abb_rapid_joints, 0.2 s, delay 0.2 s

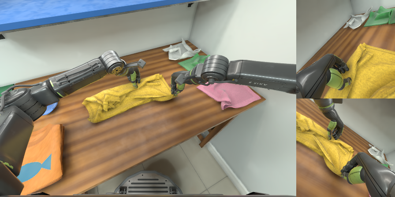R joints 94 50 -101 116 -116 52 -127, 475 -121 54, -5 9 -100, 91 42 -1, 0, tips 14 41 124, 22 50 126, 5 50 126, -13 47 122, -28 48 109. L joints 69 31 -72 92 51 -66 56, 566 57 20, -6 -20 -98, -99 16 3, 20, tips 15 -30 125, 21 -64 125, 4 -65 125, -12 -65 121, -28 -67 110. Torso joints 303. Base. Head 0 52. Camera 97 -1 485, 62 0 -78, 0 -100 0
T_ROB_R: MoveAbsJ [93.9,50.4,-101.2,116.3,-116.3,52.1,-127.2], vmax, fine, tool0;
T_ROB_R: g_MoveTo 0.0;
T_ROB_R: Set_thumb [14.4,41.0,124.4];
T_ROB_R: Set_index [21.5,50.0,125.6];
T_ROB_R: Set_middle [4.6,50.1,126.2];
T_ROB_R: Set_ring [-12.7,46.6,121.8];
T_ROB_R: Set_little [-27.9,48.4,109.5];
T_ROB_L: MoveAbsJ [68.7,30.7,-72.5,92.5,51.2,-65.8,55.9], vmax, fine, tool0;
T_ROB_L: g_MoveTo 20.2;
T_ROB_L: Set_thumb [15.0,-29.6,124.8];
T_ROB_L: Set_index [21.2,-64.3,125.3];
T_ROB_L: Set_middle [4.1,-65.3,124.7];
T_ROB_L: Set_ring [-12.4,-64.5,121.5];
T_ROB_L: Set_little [-27.7,-66.8,109.6];
Set_torso [302.7];
Set_base [0.0,0.0,0.0];
Set_head [-0.1,51.5];

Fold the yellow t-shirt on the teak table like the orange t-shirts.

T_ROB_R: MoveAbsJ [95.6,40.5,-101.2,102.1,-102.0,58.2,-137.3], vmax, fine, tool0;
T_ROB_R: Set_thumb [21.1,81.8,100.0];
T_ROB_R: Set_index [18.3,26.1,112.9];
T_ROB_R: Set_middle [5.0,36.7,118.5];
T_ROB_R: Set_ring [-12.7,47.3,121.8];
T_ROB_L: MoveAbsJ [68.6,30.7,-72.5,92.4,51.2,-65.7,55.9], vmax, fine, tool0;
T_ROB_L: g_MoveTo 21.8;
T_ROB_L: Set_thumb [14.3,-29.5,124.4];
T_ROB_L: Set_index [21.2,-63.6,125.2];
T_ROB_L: Set_middle [3.8,-67.6,125.5];
T_ROB_L: Set_ring [-12.4,-65.5,121.5];
T_ROB_L: Set_little [-27.6,-66.6,109.6];
Set_base [0.1,0.2,0.0];
Set_head [0.1,51.5];
